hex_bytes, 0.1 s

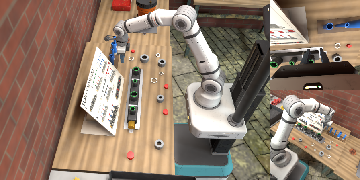R -68 1130 1158, 0 100 0, 7 0 100, 33. Base. Camera 1276, 1 78 63, 100 -1 0

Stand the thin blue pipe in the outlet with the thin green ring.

8AE9057EC800800800B29800800800
